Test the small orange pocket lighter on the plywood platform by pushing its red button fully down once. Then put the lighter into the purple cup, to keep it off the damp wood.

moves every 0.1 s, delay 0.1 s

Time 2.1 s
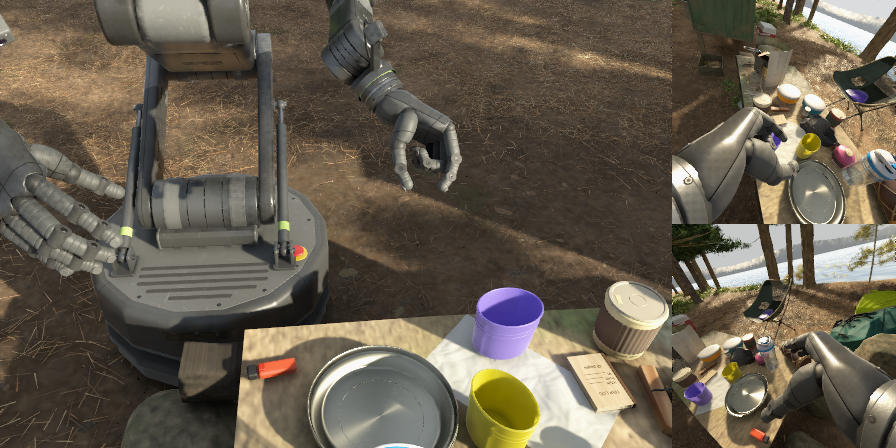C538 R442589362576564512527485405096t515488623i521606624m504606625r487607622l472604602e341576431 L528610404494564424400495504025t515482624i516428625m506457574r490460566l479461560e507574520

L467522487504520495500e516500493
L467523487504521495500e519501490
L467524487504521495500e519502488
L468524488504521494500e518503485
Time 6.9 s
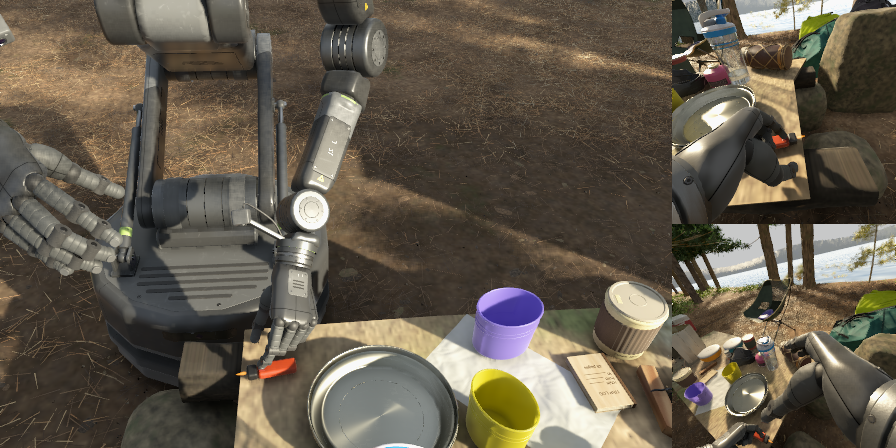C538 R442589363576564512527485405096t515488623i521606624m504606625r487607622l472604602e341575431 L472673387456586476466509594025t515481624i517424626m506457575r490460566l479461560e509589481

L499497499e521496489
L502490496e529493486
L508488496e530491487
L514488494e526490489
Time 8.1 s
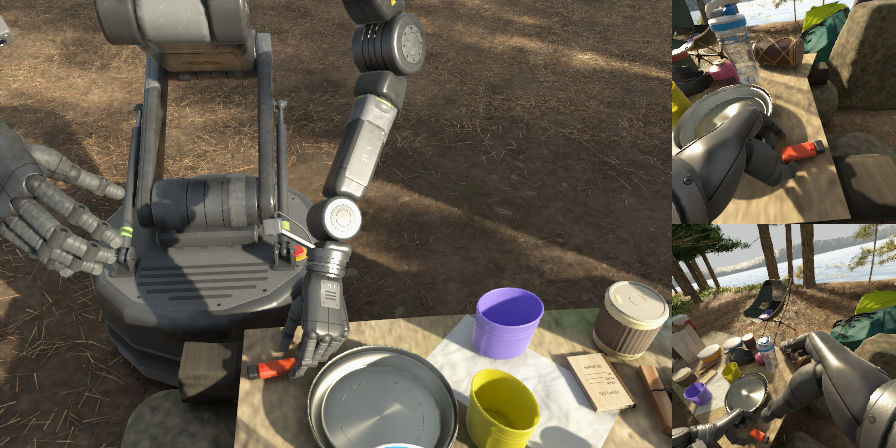C538 R442590362576564512528485405096t515488623i521606624m504606625r487607622l472604602e341575431 L484674383455587481467503594024t515481624i515426626m506457574r490460566l479461560e522585471

L500502500
hold
hold
hold
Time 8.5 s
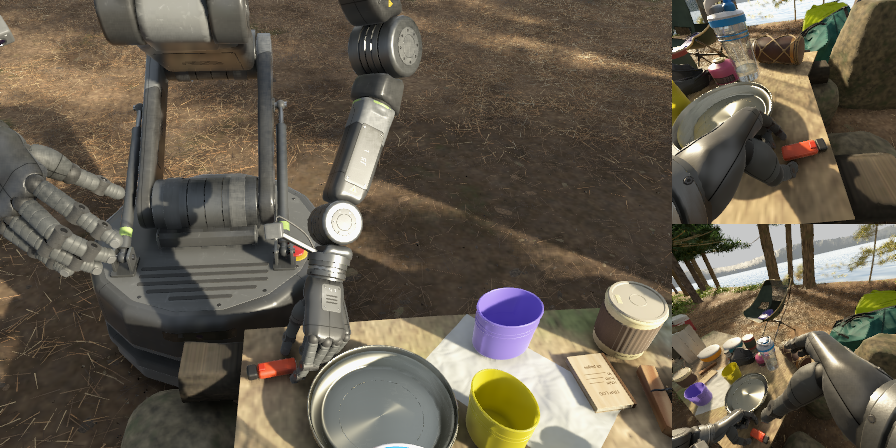C538 R442589362576564512528485405096t515488623i521606624m504606625r487607622l472604602e341575431 L484675382455587481467503594024t515481624i515426626m506457574r490460566l479461560e521586471

L500500502t500498501i500504500
L500501502t500496501i500506500
Li500506500
Lt500495500i500507500
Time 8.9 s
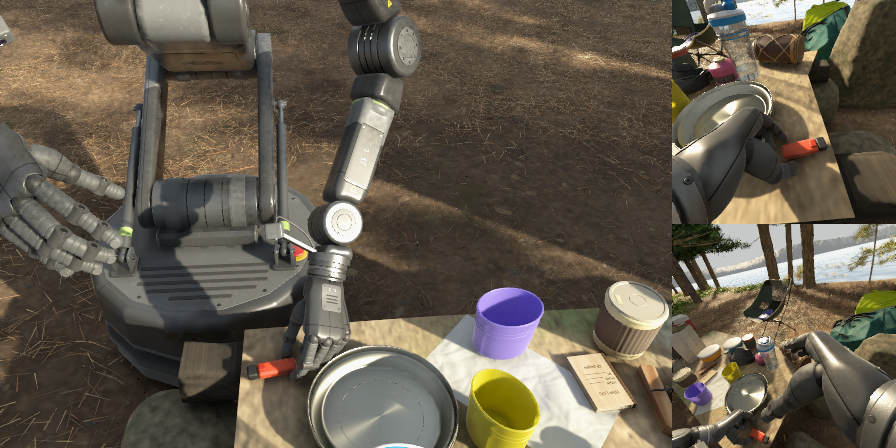C538 R442590362576564512528485405096t515488623i521606624m504606625r487607622l472604602e341575431 L484675383455587481467503594019t515478625i515430626m506457574r490460566l479461560e520586472

L500499501t500494500i500507500
Lt500494500i500507500
Lt500494500i501507500
Lt500498499i500503499
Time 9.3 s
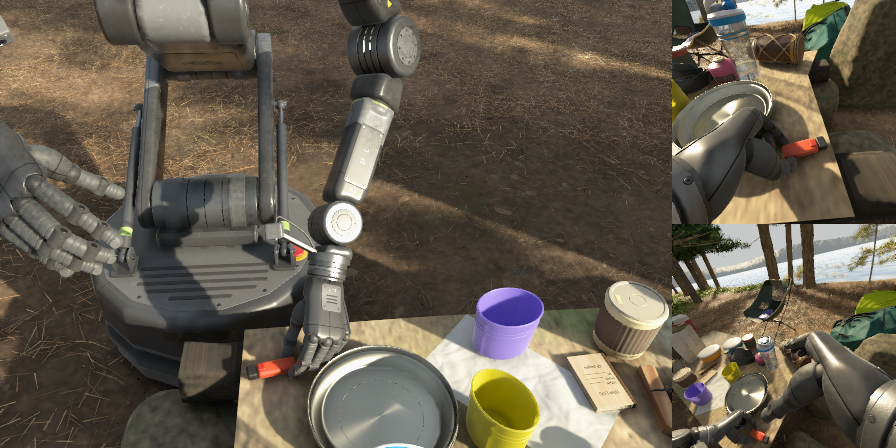C538 R442590362576564512528485405096t515488623i521606624m504606625r487607622l472604602e341575431 L484675383455587481467503594011t515473625i515437626m506457574r490460566l479461560e520586472

Lt501491497i502510497m500500499r500500499l500500499
Lt502483494i503517493m500500497r500500497l500500497
L500499500t502477493i504522492
L500497500i503521492m500500497r500500497
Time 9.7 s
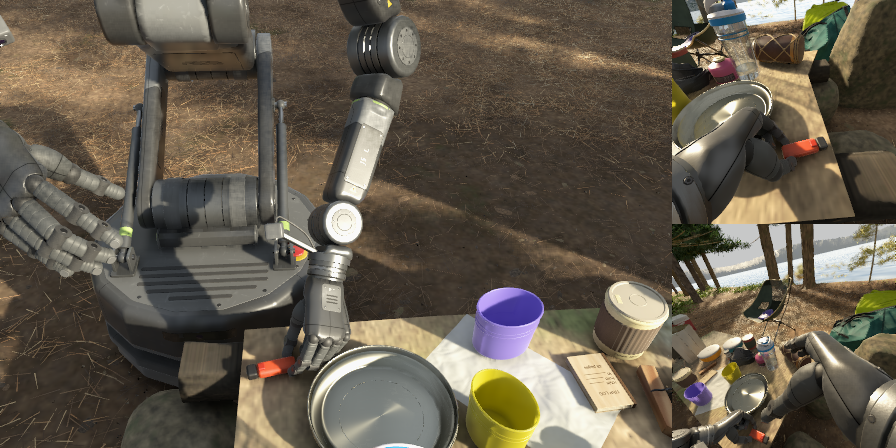C538 R442590362576564512528485405096t515488623i521606624m504606625r487607622l472604602e341575431 L484675383455587481467503594009t515472624i516439625m506457572r490460564l479461557e520586472

L501491500m500500497r500500497l501499497
L502483500499501499500m500500497
L505475501497503498500t502478493m500500497r500500497
L508469502495506496500m500500497r500499497l500500498
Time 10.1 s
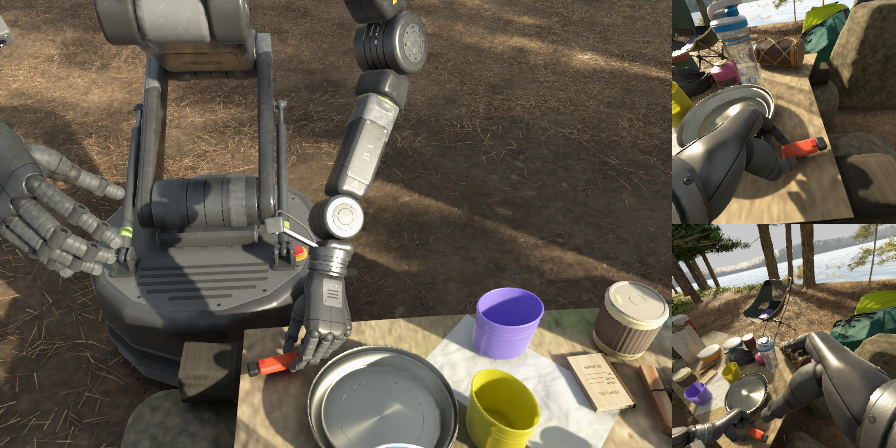C538 R442590362576564512528485405096t515488623i521606624m504606625r487607622l472604602e341575431 L485671383456588481468504594009t515472624i515439625m506456569r490460561l479460555e523585472

L514465503492510493500
L518465504489512491500m500500497r500499497l500500498
L523466504488513490500
L526469505488514489500m500500497r500499498l500499498
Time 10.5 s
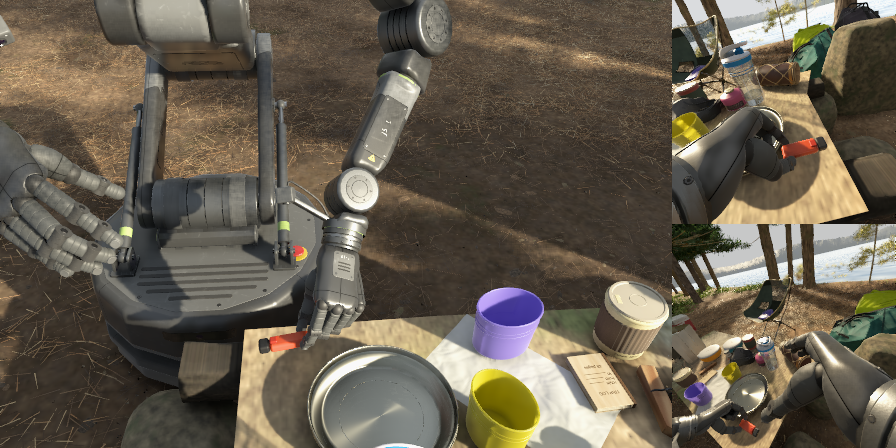C538 R442590362576564512528485405096t515488623i521606624m504606625r487607622l472604602e341575431 L492657384463589475483520597009t515472624i515439625m506456566r490459558l479460552e535578479

L530472504489513488500
L531475504490513488500
L533477504490513487500m500499498r499499499l500499499
L534478505491513486500
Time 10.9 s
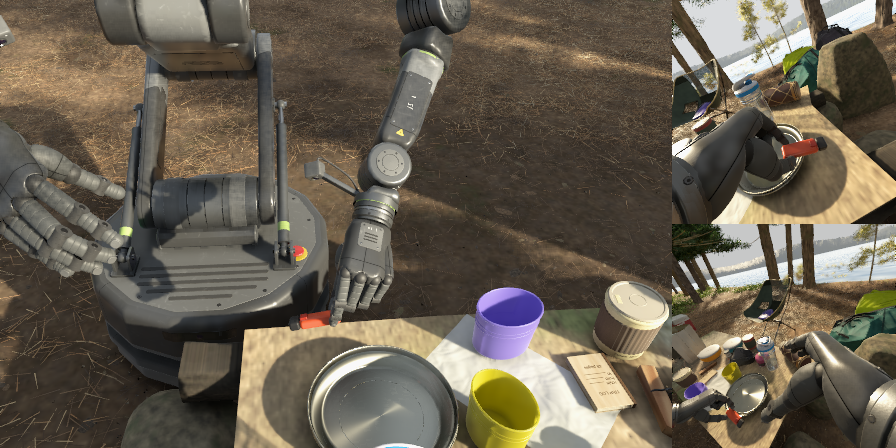C538 R442590362576564512528485405096t515488623i521606624m504606625r487607622l472604602e341575431 L504648385473591469505534594009t515472624i515439625m506456564r490458556l478459551e542571484

L534480506492513486500
L535482505492512486500
L536484505493512485500
L537485505494512485500
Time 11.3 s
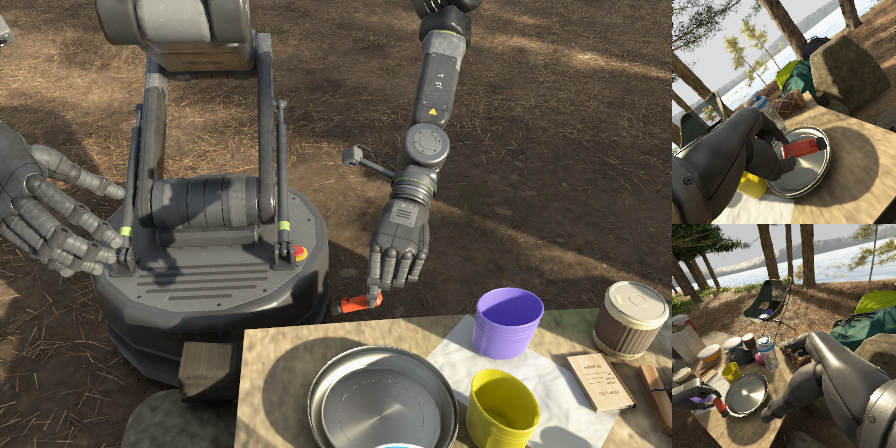C538 R442590362576564512528485405096t515488623i521606624m504606625r487607622l472604602e341575431 L518641387484591463527540587010t515472624i515439625m506455562r490458556l478458551e547566489

L537485504495513484500e510487507
L537487505496513484500e509488506
L537489505497512484500e510487503
L538490505497512483500
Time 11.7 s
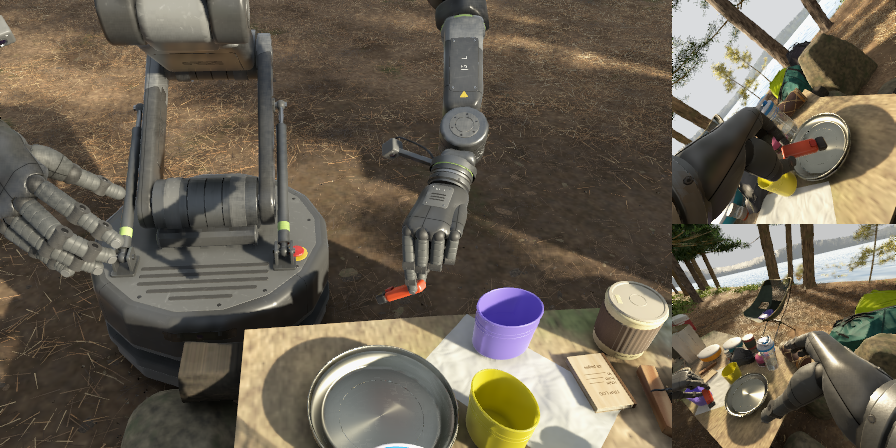C538 R442590362576564512528485405096t515488623i521606624m504606625r487607622l472604602e341576431 L533636388497591459549537579010t515472624i515439625m506455562r490458556l478458551e551560492

L538491504498512483500
L538492505500513483500
L539492504501513483500
L539493504502513484500
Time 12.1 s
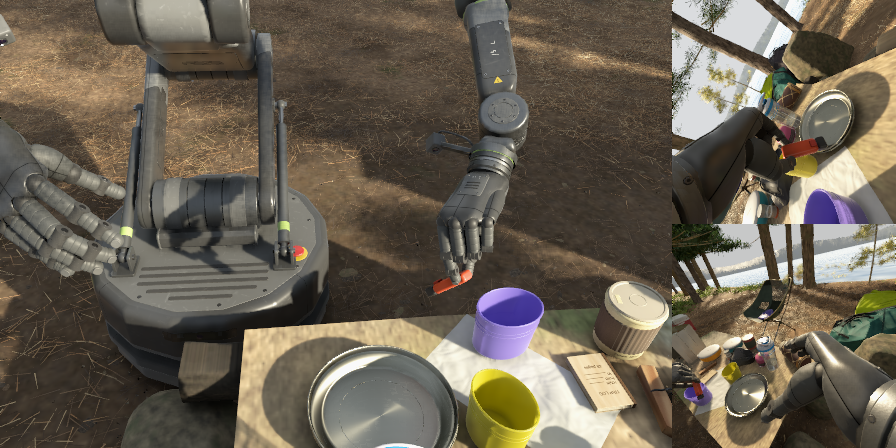C538 R442590362576564512528485405096t515488623i521606624m504606625r487607622l472604602e341575431 L548633390510590458569524568010t515472624i515439625m506455562r490458556l478458551e556554490

L539495504502513484500
L539497504503513484500
L534500505503512486500
L529502504504510488500
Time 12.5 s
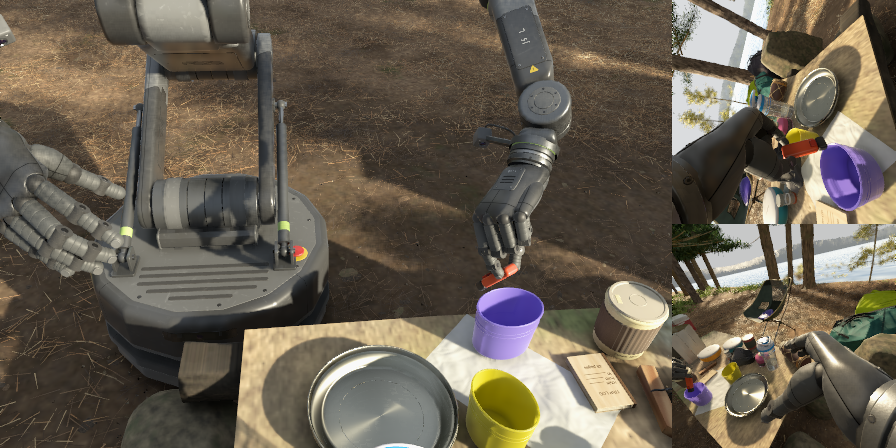C538 R442590362576564512528485405096t515488623i521606624m504606625r487607622l472604602e341575431 L564633392521588458583507556010t515472624i515439625m506455562r490458556l478458551e560549486

L521504503503508491500
L514505501502506493500
L506504502
hold
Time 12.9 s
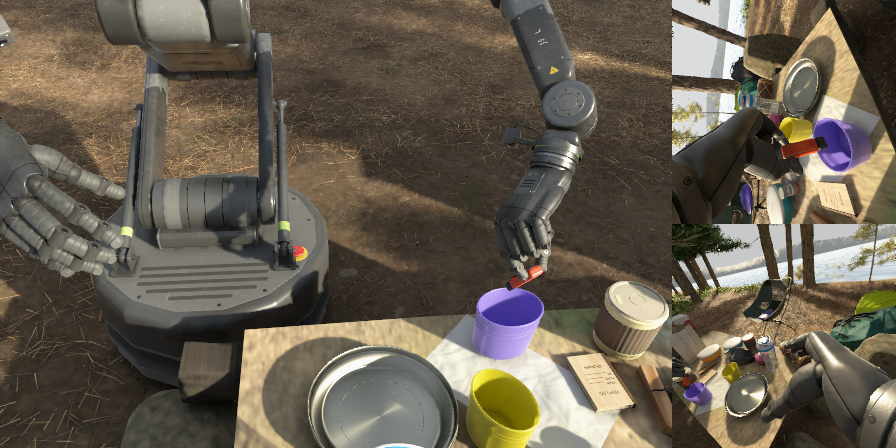C538 R442590362576564512528485405096t515488623i521606624m504606625r487607622l472604602e341575431 L570635392526587458587497548010t515472624i515439625m506455562r490458556l478458551e561549483

hold
hold
L499499500
hold
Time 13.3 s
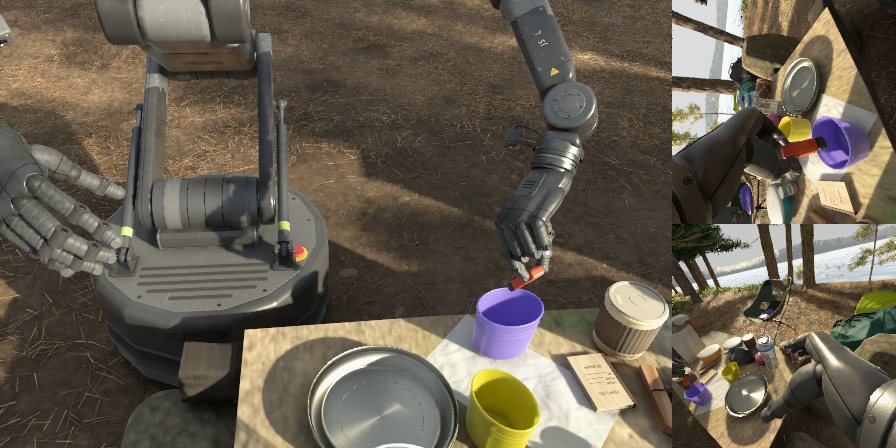C538 R442590362576564512528485405096t515488623i521606624m504606625r487607622l472604602e341575431 L570635392526587458587497549010t515472624i515439625m506455562r490458556l478458551e560549483

L499503501
L498509502
L498518503
L499525503501501499500
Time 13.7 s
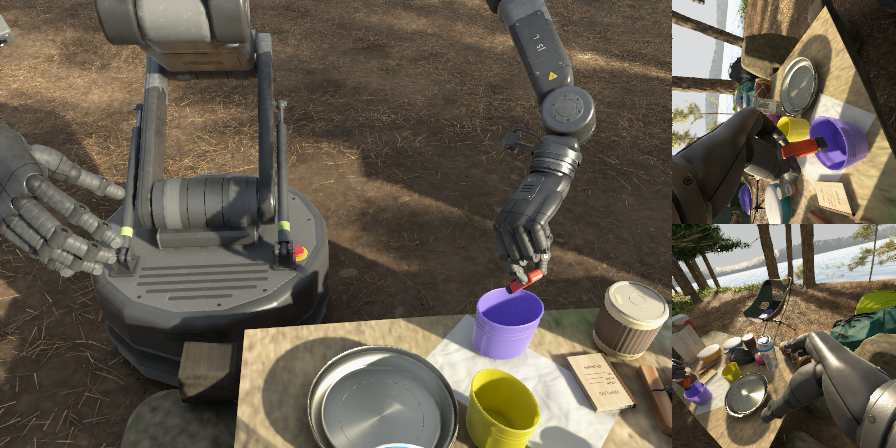C538 R442590362576564512528485405096t515488623i521606624m504606625r487607622l472604602e341575431 L570639393526587458587497549010t515472624i515439625m506455562r490458556l478458551e559552483

L499530502
L499531501
L499531501
L500529501
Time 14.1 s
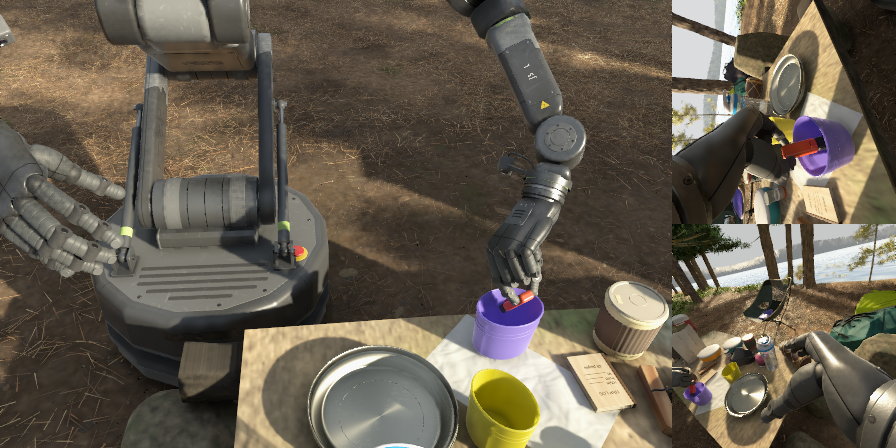C538 R442590362576564512528485405096t515488623i521606624m504606625r487607622l472604602e341575431 L570651393526587459588496548010t515472624i515439625m506455562r490458556l478458551e553561478

L500527501
L499522500
L499515500
L499510500
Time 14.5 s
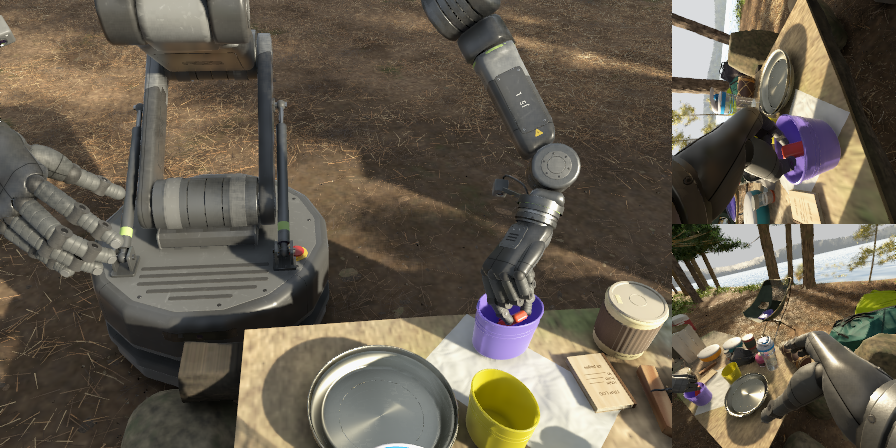C538 R442590362576564512527485405096t515488623i521606624m504606625r487607622l472604602e341575431 L570660393526587459588496548010t515472624i515439625m506455562r490458556l478458551e548567472

L500505501
hold
hold
L499499500
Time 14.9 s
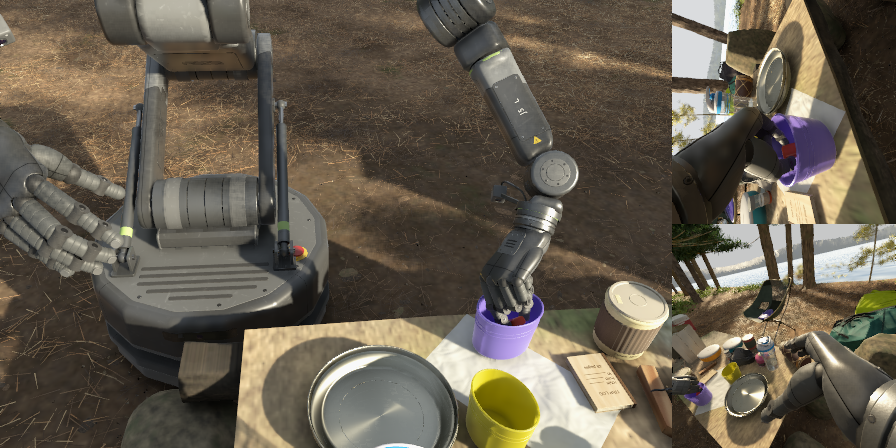C538 R442590362576564512528485405096t515488623i521606624m504606625r487607622l472604602e341575431 L570662393526587459588496548010t515472624i515439625m506455562r490458556l478458551e547568471

hold
Lt502483495i503516495r500499500
Lt501494499i501505499
L500498501t500501500i500499500r500501500
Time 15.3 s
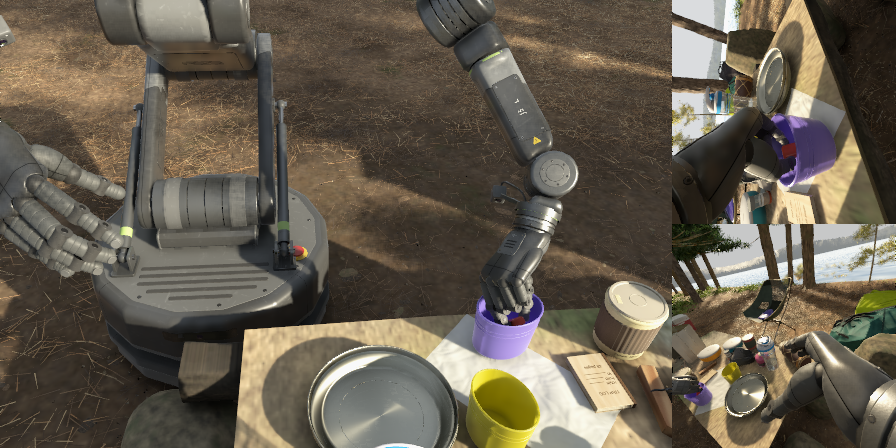C538 R442590362576564512528485405096t515488623i521606624m504606625r487607622l472604602e341575431 L570662393526587459588496548010t515472624i516438626m506455562r490457556l478458551e547568471

Lt500502500r500501500
Lt500502500i499499500
Lt500502500i500498500
L500496500t500503500i500496500
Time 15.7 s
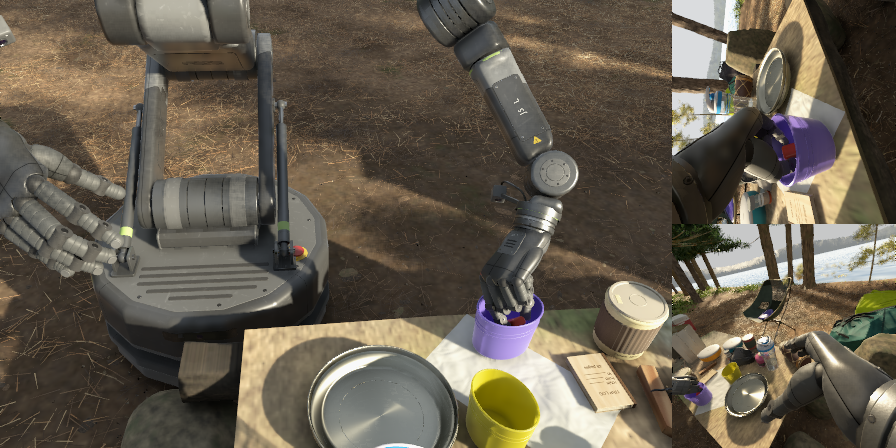C538 R442590362576564512528485405096t515488623i521606624m504606625r487607622l472604602e341575431 L570662393526587459588496548014t515475625i515436626m506455562r490458556l478458551e547568471

L499491500
L499483500t500500499i500497500m500500502r500501504l500500503
L499473501t500499500m500502507r500501503l500501503e512486519
R499499501 L499464502t500498500m500501509r500501507l501502506
